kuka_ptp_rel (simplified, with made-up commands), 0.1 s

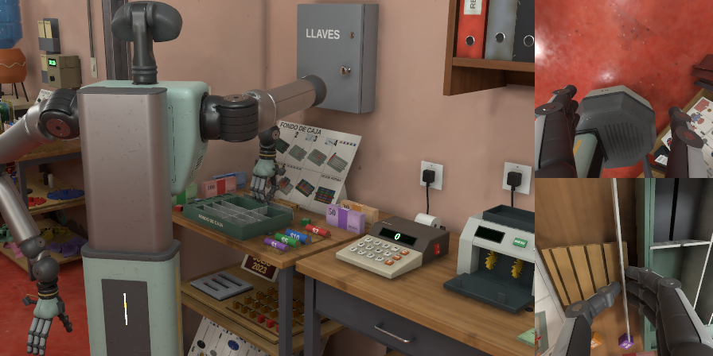R joints 99 32 -118 82 -68 14 0, 585 -229 850, -5 5 -100, -76 64 7, 7, tips 0 -13 145, 23 11 147, 0 11 147, -23 11 146. L joints 33 62 -121 99 -5 -32 -88, 134 371 508, 0 0 -100, 97 -25 0, 126, tips 0 76 145, 23 -74 147, 0 -74 147, -23 -74 147. Torso joints 711. Base. Camera -1549 -560 1518, 95 14 -26, 15 -99 0

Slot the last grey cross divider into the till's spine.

R: PTP_REL {A1 0.04, A2 -0.13, A3 -0.10, A4 -0.12, A5 -0.03, A6 0.11, A7 -0.50}
R: GRIP(0.0)
R: SET_thumb({thumb_x 0.0, thumb_y 1.0, thumb_z 0.0})
R: SET_index({index_x 0.0, index_y -2.0, index_z 0.0})
R: SET_middle({middle_x 0.0, middle_y -2.0, middle_z 0.0})
R: SET_ring({ring_x 0.0, ring_y -1.0, ring_z 0.0})
